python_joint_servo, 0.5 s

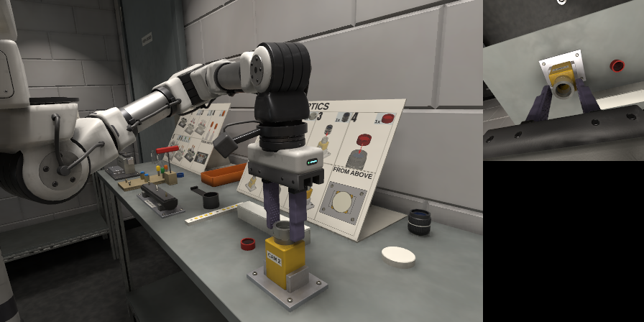R joints -24 109 79 124 69 88 -101, 521 -256 97, 1 0 -100, 3 100 0, 42. Torso joints 595. Base. Camera 249 -555 289, 55 81 -22, 82 -57 -6
arm.servo_j([-0.410, 1.901, 1.374, 2.169, 1.196, 1.542, -1.757])
arm.gripper.move(0.042)
torso.move(0.595)
base.move(0.000, 0.000, 0.000)

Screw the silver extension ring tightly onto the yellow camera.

arm.servo_j([-0.410, 1.906, 1.377, 2.168, 1.192, 1.538, -1.789])
arm.gripper.move(0.025)
